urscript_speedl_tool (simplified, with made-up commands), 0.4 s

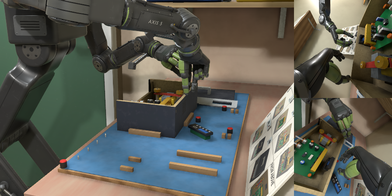R 122 254 935, 0 100 0, 42 0 91, 24, tips 15 28 124, 24 66 126, 7 66 125, -10 40 66, -21 39 60. L 132 244 1096, 74 62 -25, -9 46 88, 60, tips 15 -9 124, 23 -85 125, 6 -84 125, -10 -40 66, -21 -39 60. Base. Camera 390, 0 29 96, 100 1 0

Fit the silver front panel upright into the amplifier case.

right: speedl(in_tool([0.000, -0.001, 0.000, 0.00, 0.00, 0.00]), a=5)
right: rq_move(191)
right: set_thumb([0.000, 0.000, 0.000])
right: set_index([0.000, 0.000, 0.000])
right: set_middle([0.000, 0.000, 0.000])
right: set_ring([0.000, 0.000, 0.000])
right: set_little([0.000, 0.000, 0.000])
left: speedl(in_tool([-0.038, 0.036, 0.054, -0.67, -0.16, 0.05]), a=5)
left: rq_move(94)
left: set_thumb([0.000, 0.000, 0.000])
left: set_index([0.000, 0.000, 0.000])
left: set_middle([0.000, 0.000, 0.000])
left: set_ring([0.000, 0.000, 0.000])
left: set_little([0.000, 0.000, 0.000])
set_base([0.000, 0.000, 0.000])
